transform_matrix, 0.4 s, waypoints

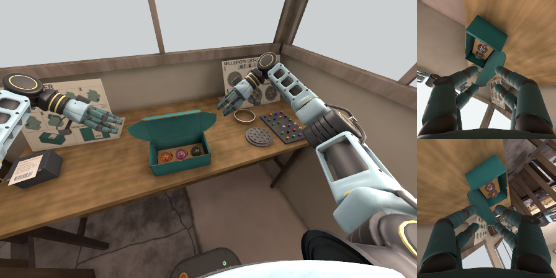R 584 -206 1019, -6 75 -66, -87 30 40, 28, tips 19 -22 131, 19 22 131, -19 22 131, -19 -22 131. L 590 205 1019, -7 -74 -67, 87 28 -40, 28, tips 18 22 131, 19 -22 131, -19 -22 131, -19 22 131. Base. Camera 132 -21 1351, 66 -18 -73, -26 -97 0
right matrix: -0.497 -0.866 -0.055 0.584 -0.597 0.296 0.745 -0.206 -0.629 0.403 -0.664 1.019; gripper: 0.028; thumb: 0.019 -0.022 0.131; index: 0.019 0.022 0.131; middle: -0.019 0.022 0.131; ring: -0.019 -0.022 0.131
left matrix: -0.485 0.872 -0.069 0.590 0.608 0.280 -0.743 0.205 -0.628 -0.402 -0.666 1.019; gripper: 0.028; thumb: 0.018 0.022 0.131; index: 0.019 -0.022 0.131; middle: -0.019 -0.022 0.131; ring: -0.019 0.022 0.131
base: 0.000 0.000 0.000

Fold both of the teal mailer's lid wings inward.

right matrix: -0.025 -1.000 -0.004 0.608 -0.763 0.016 0.646 -0.199 -0.646 0.019 -0.763 1.015; ring: -0.019 -0.023 0.131
left matrix: -0.010 1.000 -0.010 0.613 0.765 0.001 -0.645 0.198 -0.645 -0.014 -0.764 1.015
